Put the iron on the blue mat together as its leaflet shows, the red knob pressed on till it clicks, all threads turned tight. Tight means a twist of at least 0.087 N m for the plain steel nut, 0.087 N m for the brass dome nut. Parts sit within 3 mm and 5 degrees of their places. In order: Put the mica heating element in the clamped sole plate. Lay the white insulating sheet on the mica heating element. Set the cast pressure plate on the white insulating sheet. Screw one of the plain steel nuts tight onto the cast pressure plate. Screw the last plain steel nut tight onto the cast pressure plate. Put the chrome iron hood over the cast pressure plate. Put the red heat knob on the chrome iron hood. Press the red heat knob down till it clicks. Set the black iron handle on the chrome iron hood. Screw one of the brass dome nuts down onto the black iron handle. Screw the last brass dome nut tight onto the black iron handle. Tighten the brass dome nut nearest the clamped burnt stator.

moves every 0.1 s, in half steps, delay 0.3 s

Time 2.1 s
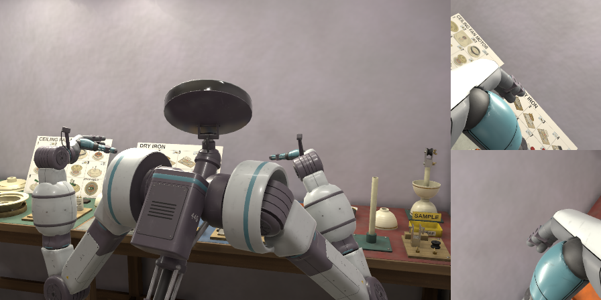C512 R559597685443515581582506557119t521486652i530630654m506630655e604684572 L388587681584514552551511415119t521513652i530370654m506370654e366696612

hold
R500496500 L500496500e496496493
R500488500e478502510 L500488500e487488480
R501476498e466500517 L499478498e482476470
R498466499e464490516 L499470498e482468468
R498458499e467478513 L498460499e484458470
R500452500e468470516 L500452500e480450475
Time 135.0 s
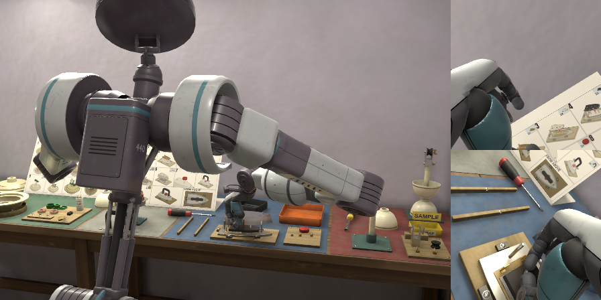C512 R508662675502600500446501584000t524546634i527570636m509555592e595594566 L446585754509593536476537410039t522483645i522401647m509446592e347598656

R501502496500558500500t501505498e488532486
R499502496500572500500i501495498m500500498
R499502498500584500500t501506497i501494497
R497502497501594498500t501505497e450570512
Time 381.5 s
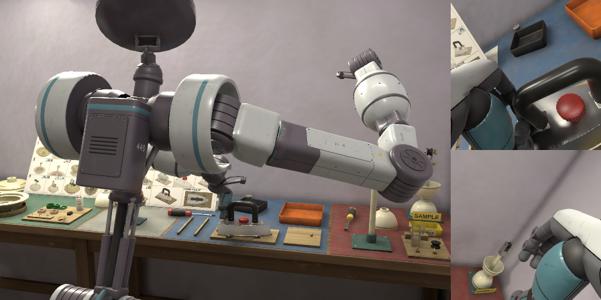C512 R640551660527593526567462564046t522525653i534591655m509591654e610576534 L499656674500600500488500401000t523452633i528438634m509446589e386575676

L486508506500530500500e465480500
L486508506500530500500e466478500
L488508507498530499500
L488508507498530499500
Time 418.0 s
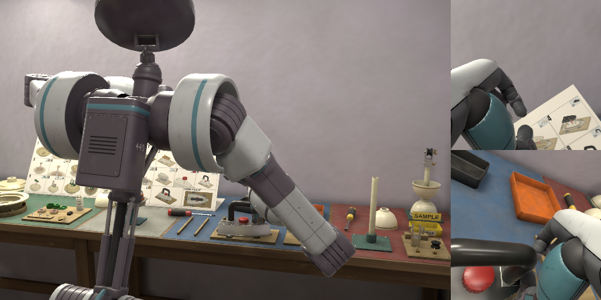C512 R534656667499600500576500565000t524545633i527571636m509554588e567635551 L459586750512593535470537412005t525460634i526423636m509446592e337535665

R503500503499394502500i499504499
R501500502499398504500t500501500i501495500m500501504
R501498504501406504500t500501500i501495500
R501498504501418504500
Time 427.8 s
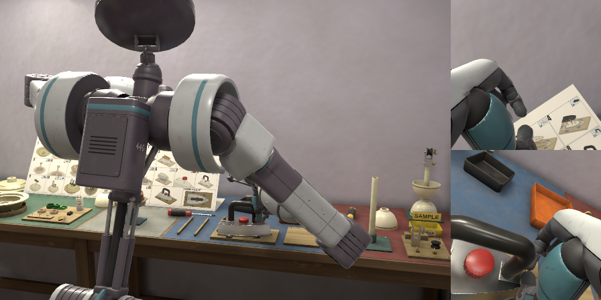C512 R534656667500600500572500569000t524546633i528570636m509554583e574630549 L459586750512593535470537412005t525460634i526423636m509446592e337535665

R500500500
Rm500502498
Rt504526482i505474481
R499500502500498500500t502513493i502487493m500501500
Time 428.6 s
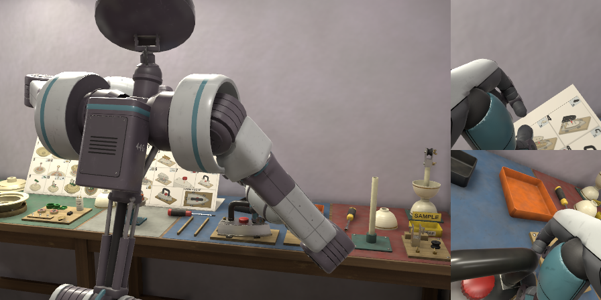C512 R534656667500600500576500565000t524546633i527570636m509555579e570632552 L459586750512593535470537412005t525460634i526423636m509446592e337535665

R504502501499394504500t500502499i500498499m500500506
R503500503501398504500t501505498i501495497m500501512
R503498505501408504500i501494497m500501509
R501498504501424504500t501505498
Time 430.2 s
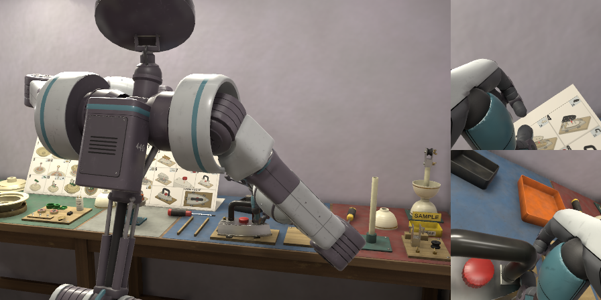C512 R534656667499600501574500568000t524545633i528571636m509554588e572631551 L459586750512593535470537412005t525460634i526423636m509446592e337535665

R503502503498402499500t500496500i499504500
R504500501499392502500t500495500
R501498502499396504500t500501500i501494499m500501505
R501498502501406504500t500502500i501494499
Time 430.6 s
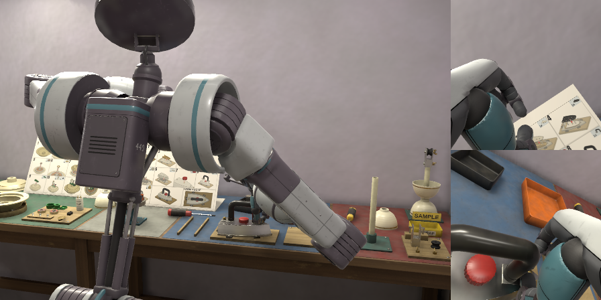C512 R534656667502600499543500590000t524543633i527573636m509554588e581623546 L459586750512593535470537412005t525460634i526423636m509446592e337535665

R501498504501418504500t501502500
R501500502501448504500t500504499i500498498m500500501
R502500501501484504500t502512494i502490493m500500497
R501500496499528502500t503523487i504481487m500499496
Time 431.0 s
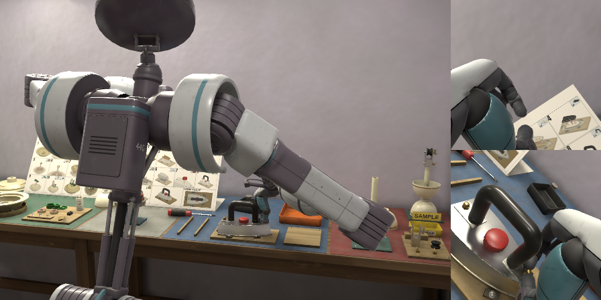C512 R534656668502600500474501597000t524543633i527570636m509555593e593609541 L459586750512593535470537412005t525460634i526423636m509446592e337535665

R499500496500562500500t504528482i506474481
R497500495502582501500t504527483m500500496e463552504
R497500497502598501500t504528482i506472480m500500496
R497500497501608498500t503518490i504482489m500500498
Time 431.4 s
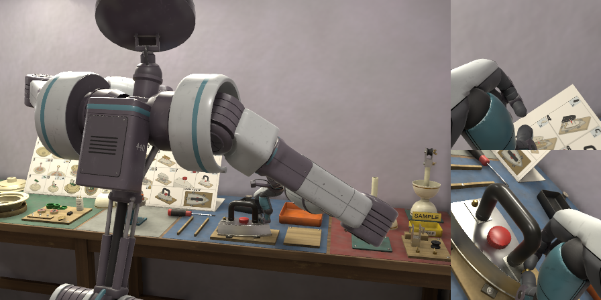C512 R535656668501600500489501599000t525546632i527570635m509554589e592611541 L460586750512593535470537412005t525460634i526423636m509446592e337535665

R494500498501610498500t501503498i501497498m500500502e408580563
R494500498501594498500t500499499i500501499
R496500501499550498500
R498500501497496497500t500498500i500501500m500500501
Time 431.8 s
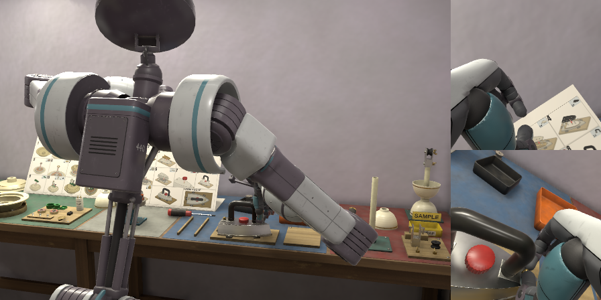C512 R534656667499600501567500574000t524546633i527570636m509554587e578627548 L459586750512593535470537412005t525460634i526423636m509446592e337535665

R501500502499442498500i500501500e553458468
R501502502500408500500t501496500i500503500
R504500501499394502500
R501500502499394502500t500500501i500497500m500500504
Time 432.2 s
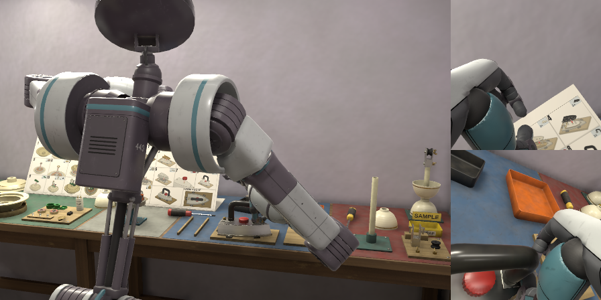C512 R534656667501600499563500578000t524544632i527571635m509554589e576628549 L459586750512593535470537412005t525460634i526423636m509446592e337535665

R501498504501404504500t499500501e563422477
R501498504500414506500
R503498503501442504500t500502499i500499499
R502498501501476504500t501511495i502492494m500500498
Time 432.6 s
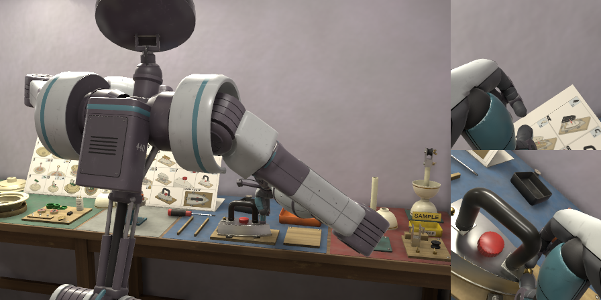C512 R534656668502600499484501599000t524542633i527571636m509554592e592612542 L459586750512593535470537412005t525460634i526423636m509446592e337535665

R501498498501520502500t503521489i504483488m500499496
R501498498502558501500t504526485i505477483
R499500496500580500500t505527484i506474482m500500496
R497500497500594500500i506474481m500500496
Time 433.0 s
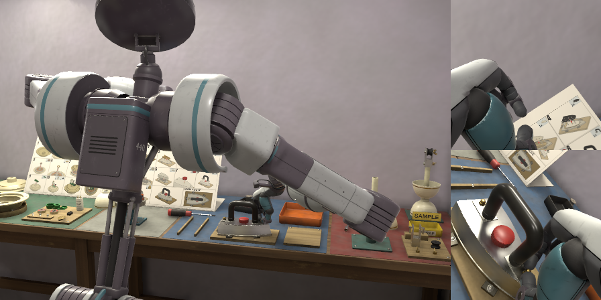C512 R534656668501600500479500598000t524545632i527570635m509554590e595607541 L460586750512593535470537412005t525460634i526423636m509446592e337535665

R497500497501606498500t504527483i506472480m500500496
R497500497501612498500t505528482m500500496e415580556
R496500499501602498500m500500496
R496500499501562496500
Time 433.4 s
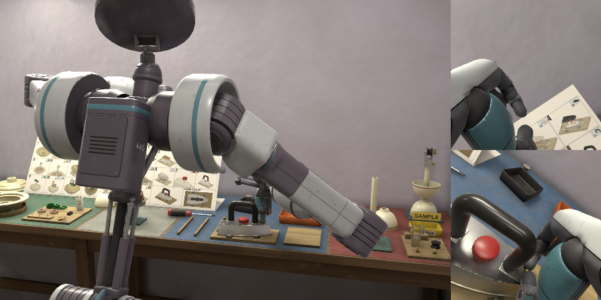C512 R535656667500600500539501592000t524546633i527570636m509553586e583621544 L459586750512593535470537412005t525460634i526423636m509446592e337535665

Rm500500496
hold
hold
Rt503520488i504479486m500501499
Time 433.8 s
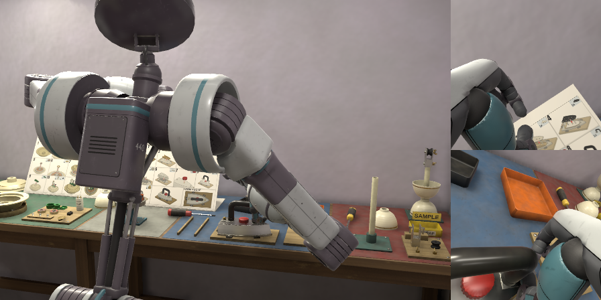C512 R534656667500600500577499564000t524546633i527570636m509554581e572631552 L459586750512593535470537412005t525460634i526423636m509446592e337535665

R499502502500490500500t501506497i501493497m500500501
R499502504499452502500t500499500i500501500
R499504504498414501500e577440450
R501504504499396502500t501499500
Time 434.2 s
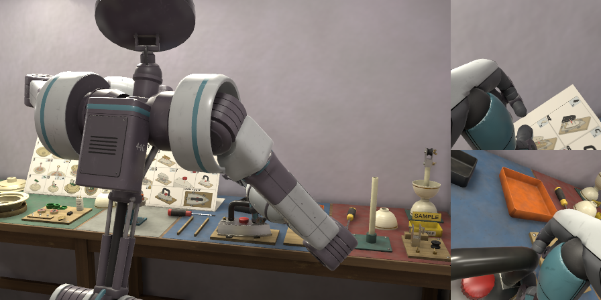C512 R534656667501600500572499569000t524546633i527570636m509554580e572630552 L459586750512593535470537412005t525460634i526423636m509446592e337535665

R503502503499394504500t501505498i501494497m499501512
R503500503501402504500t502516492i503484491m500501509
R503500503501412504500t502515493i503485492m500501505
R503498503501432504500t502515492m500501497
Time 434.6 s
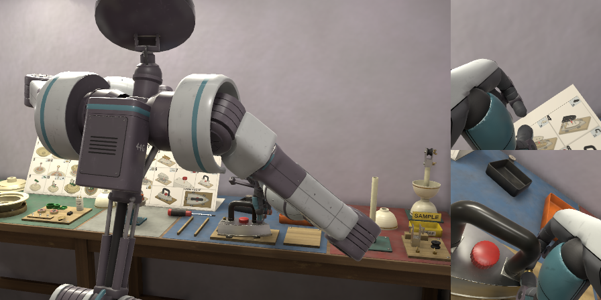C512 R534656668502600499515501599000t524545633i527571636m509553583e588616543 L459586750512593535470537412005t525460634i526423636m509446592e337535665

R499498504501462504500t501516492m500500496
R492498498501500504500t502516491i497486492m500500497
R492498493501542502500t503517491m500500498
R492498491500570500500e474542496
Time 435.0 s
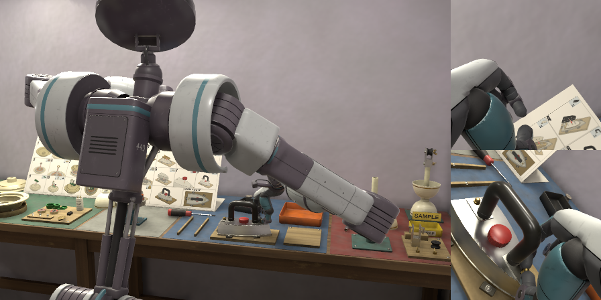C512 R535656669501600500468501595000t522547633i534567635m509555586e595606542 L460586750512593535470536412005t525460634i526423636m509446592e337535665

R494498492501588498500e457558510
R493498494501602498500t507515492i500485492m500500499e435574529
R491498495501610496500t503507497i499494497e417582548
R490498497501610496500t501500500i501500500m500500501e405580568
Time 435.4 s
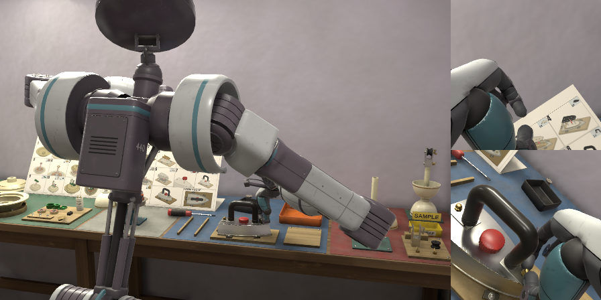C512 R535657668499600499522501598000t520548633i530568635m509555585e590614542 L460586750512593535470537412005t525460634i526423636m509446592e337535665

R492498498501578496500t501500499m500500501
R494498500499530496500t501499499i502501499
R499498502499474496500t501499500
R503500503499424498500t500498500i500501499
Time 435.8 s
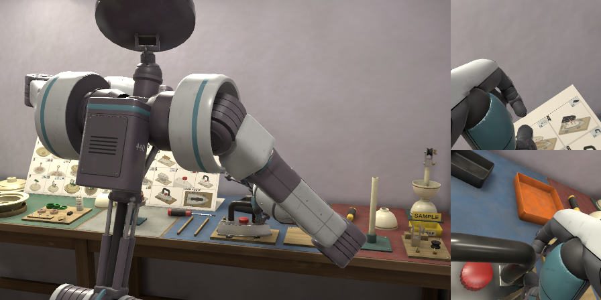C512 R534656667499600501576500565000t519547633i531570636m509555585e574630551 L459586750512593535470537412005t525460634i526423636m509446592e337535665

R504500501498400499500t501495500i500505500m500500501e587424445
R504500501499394502500t505500500i497503500m500500508
R503500503501400504500i497496500
R501500502500410506500t503501500i497496500
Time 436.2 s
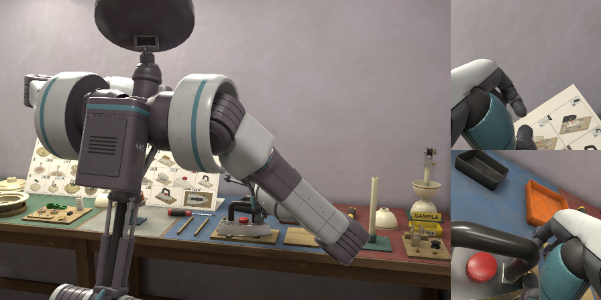C512 R534656667502600499539500592000t520544633i531571635m509555585e584621546 L459586750512593535470537412005t525460634i526423636m509446592e337535665

R501498504501424504500i499496500
R501498502501452504500t501508497i501495497m500500499
R502498501501488504500t502520490i503485490m500500496
R501500498499532502500t504529482i505477482
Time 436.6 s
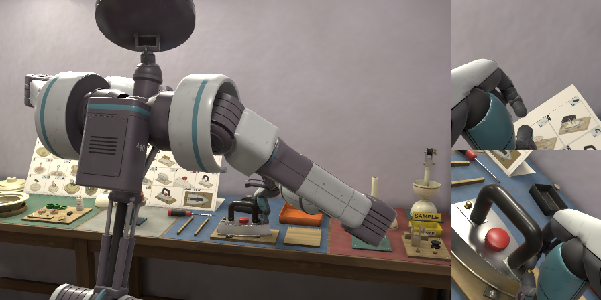C512 R534656668502600500473501596000t524543633i527570636m509555593e595607542 L459586750512593535470537412005t525460634i526423636m509446592e337535665

R499500496500566500500t504527483m500500496
R495502496500586500500t505529481i503474480m500500496
R497502497500600500500m500500496e443570523
R497500497501608498500t503517491i502484490m500500499
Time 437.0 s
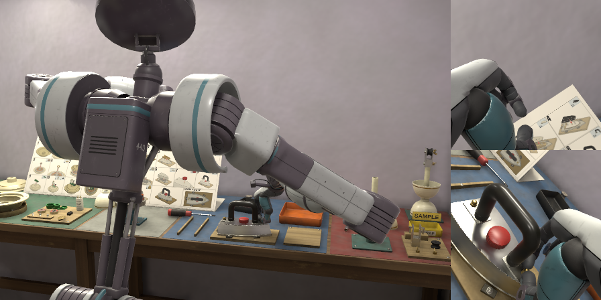C512 R535656668500600500498500600000t523546633i528570636m509555588e593610541 L460586750512593535470537412005t525460634i526423636m509446592e337535665

R496502499501610496500t501501499i501498499m500500502
R496500499501590496500t500499500i499500500m500500503e420564560
R496500501499546498500t500499500i497502500
R499502502499492498500t500498500i499502500
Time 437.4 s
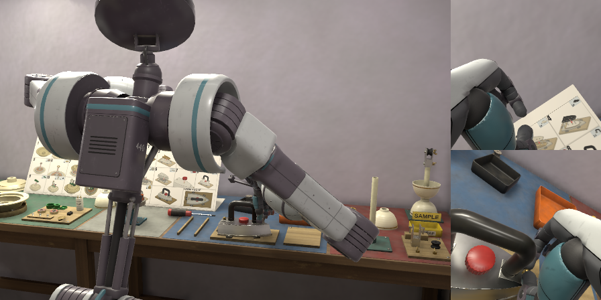C512 R534656667499600500562500579000t523546633i531569636m509555586e578626549 L460586750512593535470537412005t525460634i526423636m509446592e337535665

R504502501499438498500
R504502501498406499500t501496500i500504500e583430445
R504500501499394502500t501496500
R503498503501398504500t501500500i499496499m500500505
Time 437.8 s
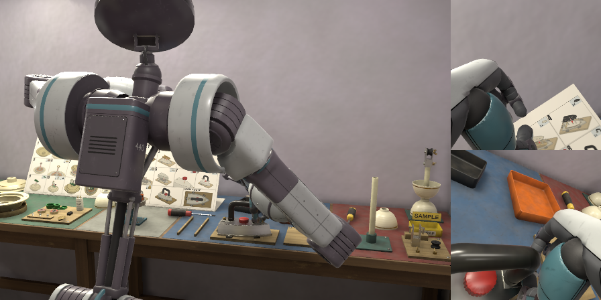C512 R534656667501600499561500579000t523544633i528572636m509555588e578626549 L459586750512593535470537412005t525460634i526423636m509446592e337535665

R501500502501408504500t501501500
R501498504501416504500i499495500
R501498502501444504500t501502499i500499499m500500501
R502498501501478504500t502511496i502491495m500500498
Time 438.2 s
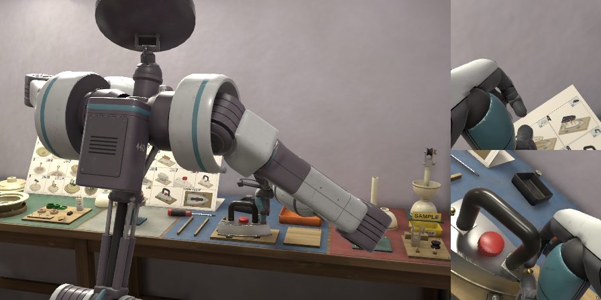C512 R534656668502600499491501600000t524542633i527571635m509554592e593610542 L459586750512593535470537412005t525460634i526423636m509446592e337535665

R501500498501520504500t503522489i504482488m500499496
R501500498499558502500t504526485i505476483
R499500498500580500500t503523486i504478485m500500496e468548503
R497502497501594498500t503519488i504481487m500500496
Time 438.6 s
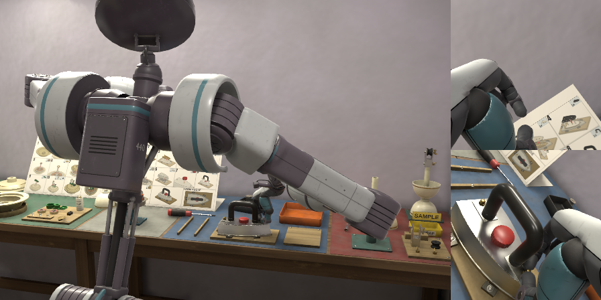C512 R534656668500600500479500598000t525546633i528570635m509554590e595606541 L460586750512593535470537412005t525460634i526423636m509446592e337535665

R497500497501604498500t503522486i504478485m500500496
R497500497501610498500t504525484i505476483m500500496
R497500497501602496500t505527482i506474480m500500496e414570566
R496500499501562496500m500500496
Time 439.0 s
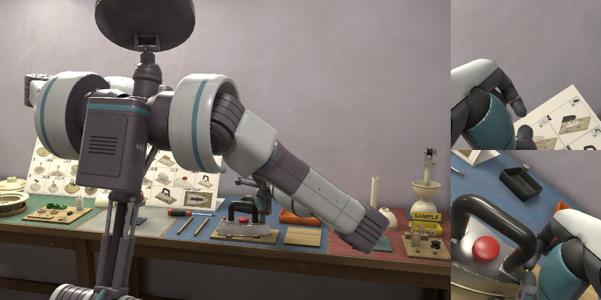C512 R534656667499600500548501588000t524546633i528570635m509554586e585619545 L459586750512593535470537412005t525460634i526423636m509446592e337535665

R498500499499522498500m500500496
hold
Rm500501498
Rt505524484i506476483m500501498
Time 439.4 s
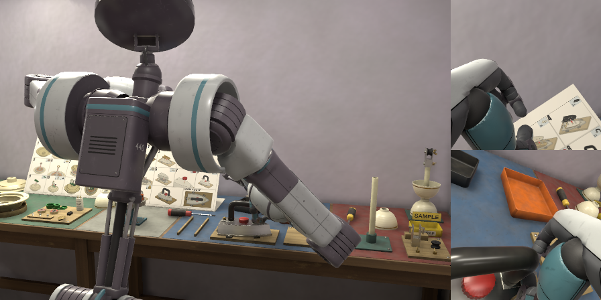C512 R534656667500600500577500563000t524546633i527570635m509554581e574629553 L459586750512593535470537412005t525460634i526423636m509446592e337535665

Rt504520488i505480487m500501498
Rt502510495i502490494m500500499
R498500499500496500500t500499500i500499500m500499501
R499500502500468500500i500501500
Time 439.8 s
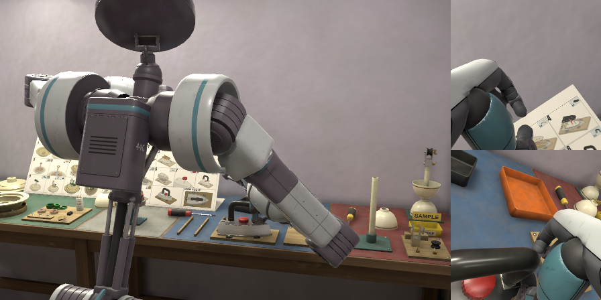C512 R534656667500600500577500563000t524546633i527570636m509555578e573629554 L459586750512593535470537412005t525460634i526423636m509446592e337535665

R501500502500428500500
R501500502499402502500t500499500i500502500e584428441
R503500503499394504500i500499500m500500504
R503500503501398504500t501506498i501493497m500500512
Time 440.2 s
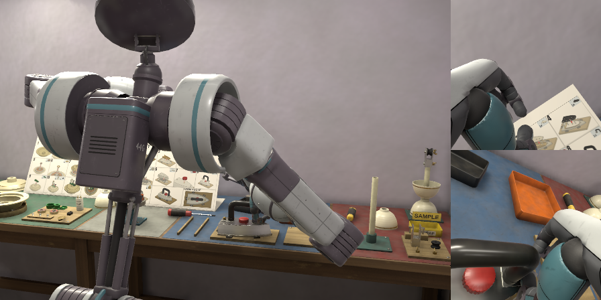C512 R534656667502600499550500586000t524545633i527571636m509554579e579624549 L459586750512593535470537412005t525460634i526423636m509446592e337535665

R503500503501408504500t502514494i502486493m500500508
R501500504501420504500t503522488i504480487m500501501
R501498504501450504500t504526484i506475482m500500496
R501498502501486504500t505528482i506473480m500500496
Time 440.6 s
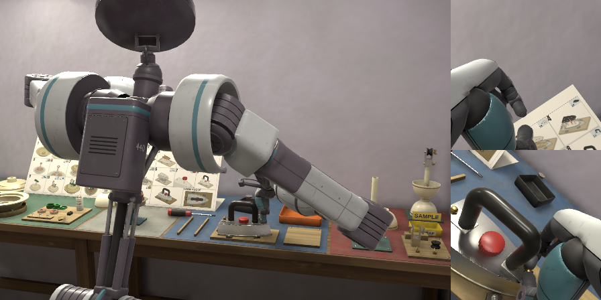C512 R534656668502600499488501599000t524546632i527570636m509554588e594609542 L460586750512593535470537412005t525460634i526423636m509446592e337535665

R500498500501528502500m500500496
R500498500502564501500t505529481i506472479m500500496
R500498500500584500500t505527482i506474480m500500496e465550506
R501500498501596498500t505529480i506473479m500501497
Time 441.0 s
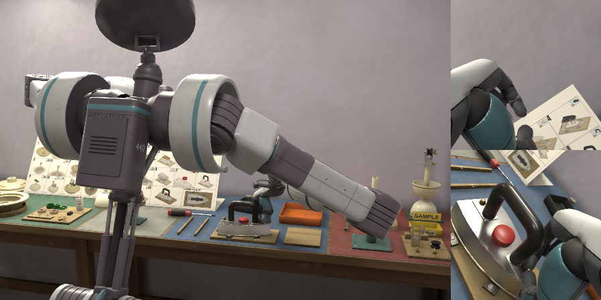C512 R534656668500600500481500598000t524547633i528569636m509554583e595606541 L459586750512593535470537412005t525460634i526423636m509446592e337535665

R499500498501606496500t503519489i503482489m500501499
R498498499501612496500t501503498i501496498m500500501e413582562
R498498499501594496500t500499500i500501500m500499502
R500498500501550496500
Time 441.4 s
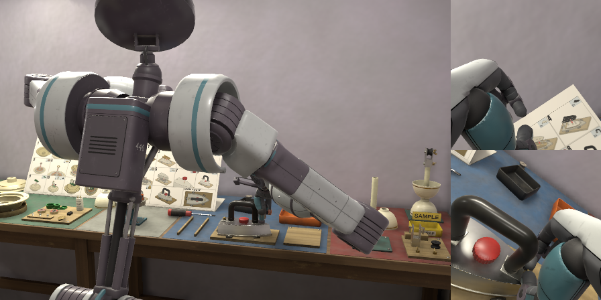C512 R534656667499600500552501585000t523547633i528569636m509555580e585620546 L459586750512593535470537412005t525460634i526423636m509446592e337535665

R502500501499496498500t501499500
R502500501499442498500t501499500i500501500
R502500501498408499500t501496499i500504499e580432447
R503500503499394502500t501495499i499506499m500500505
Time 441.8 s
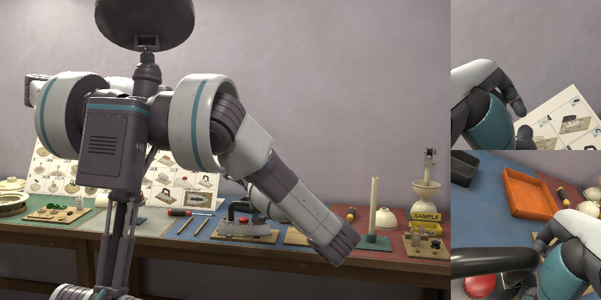C512 R534656667500600500569500572000t523545634i528571636m509554581e575627552 L459586750512593535470537412005t525460634i526423636m509446592e337535665

R503500503499396504500t501509496i501491495m500500510
R501500502501406504500t503523490i503478489m500500506
R499500504501414504500t500501501i500501501m500501507
R499500502501440504500t501506498i500495498m500500503
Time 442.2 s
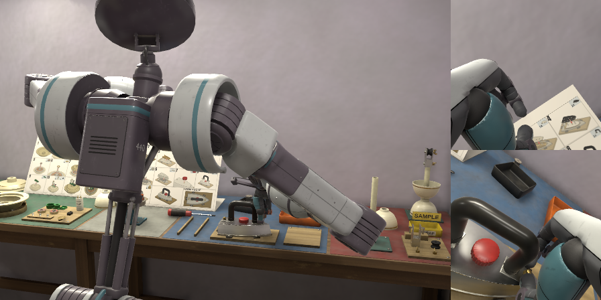C512 R534656667502600499510501600001t524542632i527574634m509554586e591612543 L460586750512593535470537412005t525460634i526423636m509446592e337535665

R499502502501474504500t504517491i502485491m500500499
R500502500499516502500t505526484i505477484m500500496
R501502498499554502500t505527483i505476483
R501502498500576500500t506528481i506475482m500500496e471546500
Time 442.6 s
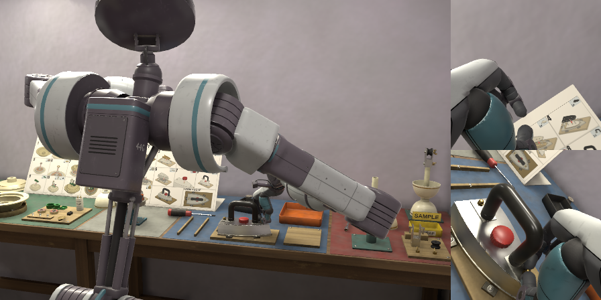C512 R534656668501600500468500595000t524546633i527571635m509554590e596604542 L460586750512593535470537412005t525460634i526423636m509446592e337535665

R499502498501592498500m500500496
R497502497501602498500t505523486i504479486m500500497
R496500499501608498500t502509495i502491495m500500501e421578554
R496500499501604498500t500499500i501500500m500500503
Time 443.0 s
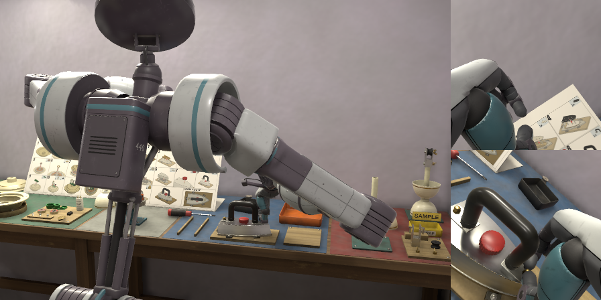C512 R534656667500600499517501598000t523546633i527571635m509554586e590613543 L459586750512593535470537412005t525460634i526423636m509446592e337535665

R498500499501568496500i500501500
R498500501499520496500t500499500
R501502502499462498500t500498500i499502500
R503502503498418499500t500497500i499503500e575440451
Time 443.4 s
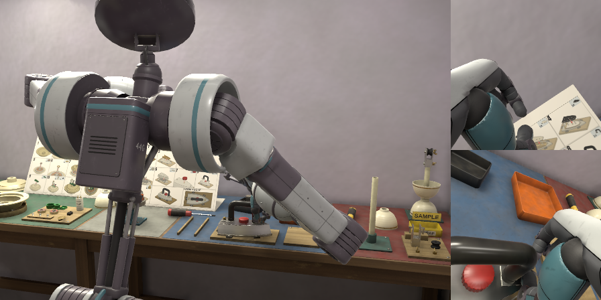C512 R534656667499600501575500566000t523546633i528571635m509554587e575627553 L459586750512593535470537412005t525460634i526423636m509446592e337535665

R504500501499398502500t501496500
R504500501499394504500t502500500i500499500m500500505
R501498502501400504500t501501500i500496500
R501498504501412504500
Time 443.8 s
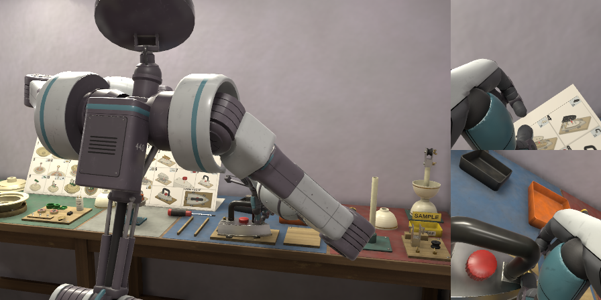C512 R534656667502600499536500593001t523543633i527574635m509554588e586618546 L459586750512593535470537412005t525460634i526423636m509446592e337535665

R501498504501430504500i500496500
R501498502501460504500t500503499i500498499
R500500500501496504500t502515493i503488493m500500498e507490498
R501500496499538502500t504525486i505479485m500499496
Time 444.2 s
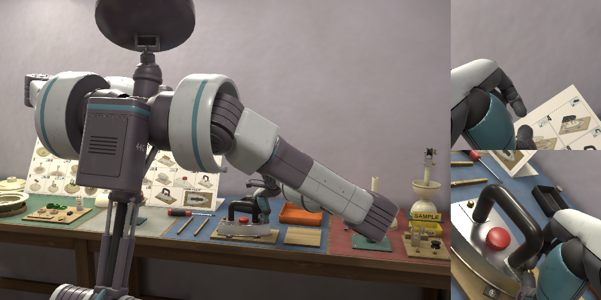C512 R534656668502600500472501596000t524543633i527570635m509554592e596605543 L459586750512593535470537412005t525460634i526423636m509446592e337535665

R501500496500566500500t505529482i506475482
R499500496502584501500t504525484i504476483m500500496
R499500498502596499500t506529481i506473480m500500496
R497500497501604498500m500500496
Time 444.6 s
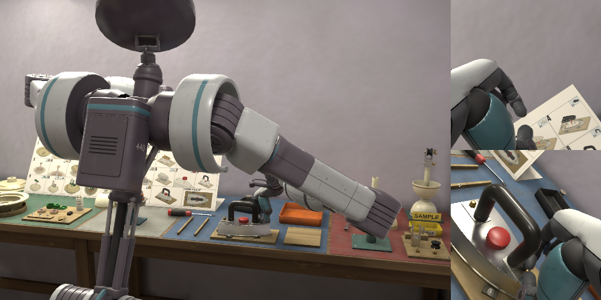C512 R534656668500600499500501600000t524546633i527570635m509553589e595607542 L459586750512593535470537412005t525460634i526423636m509446592e337535665

R497500497501608498500m500500496e416578565
R496500499501590498500m500500496
R496500499499548498500
Rm500500496
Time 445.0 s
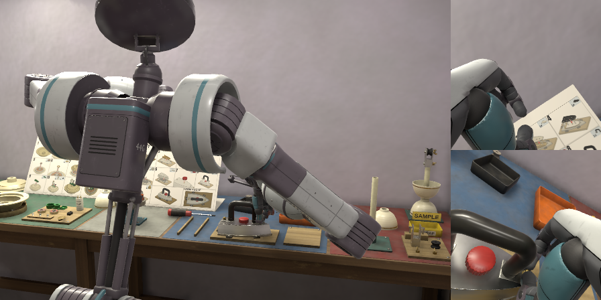C512 R534656667499600501569500573000t524546634i527570635m509554584e581623550 L459586750512593535470537412005t525460634i526423636m509446592e337535665

hold
hold
Rt505526482i506475482m500502498
Rt504520488i504481488m500501498
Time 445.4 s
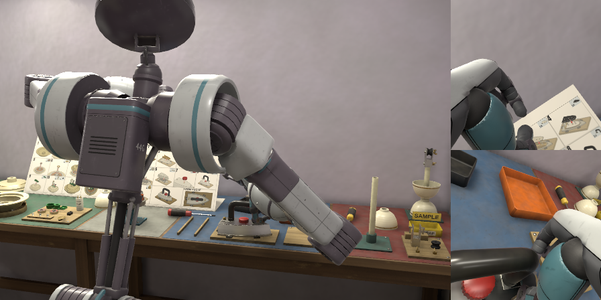C512 R534656667500600500577500563000t524546634i527570636m509554580e575627554 L460586750512593535470537412005t525460634i526423636m509446592e337535665

R498500499501498498500t501508496i501492496m500500499
R500500500501492498500t500499500i501500500m500499501
R499502502500458500500i500501500
R501502502498418501500t500499500e572440448
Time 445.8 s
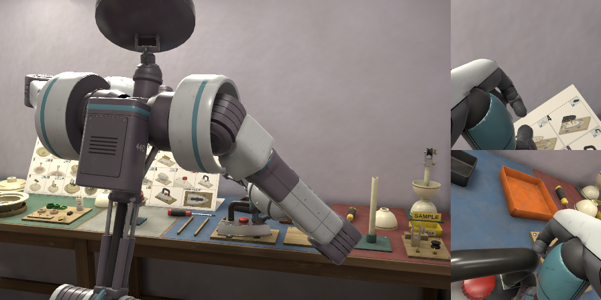C512 R534656667500600500577500564000t524546634i527570636m509555578e575627554 L459586750512593535470537412005t525460634i526423636m509446592e337535665

R504502501499396502500t500498500i499501500
R504500501501394504500t501502499i500498499m499500513
R503500503501402504500t502510496i502491496m500500511
R503498505501412504500t503518491i503484491m500501506
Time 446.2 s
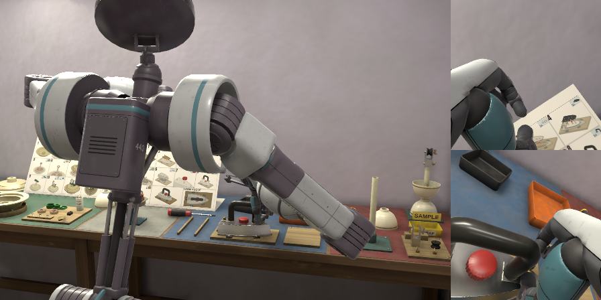C512 R534656667502600499536500593000t524544634i527571636m509554579e587617546 L459586750512593535470537412005t525460634i526423636m509446592e337535665

R501498504501428504500t504524486i505477485m500500497e534444498
R501498502501458504500t504528482i506473481
R502498501501498502500t505530480i507472479m500500496
R501500498499540502500m500500496
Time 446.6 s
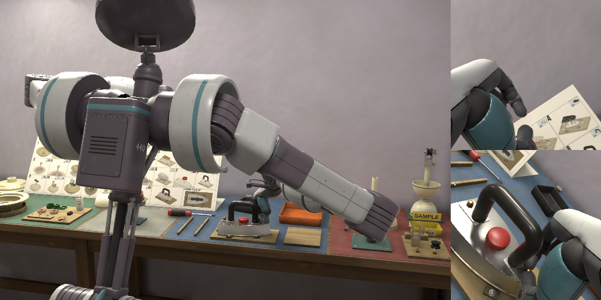C512 R534656668501600500468501595000t525546633i527570636m509554587e597604543 L459586750512593535470537412005t525460634i526423636m509446592e337535665

R501500498500566500500m500500496
R501500498501582498500m500500496
R499500498501596498500
R499500498501604498500t503517490i504483489m500500499e433576545
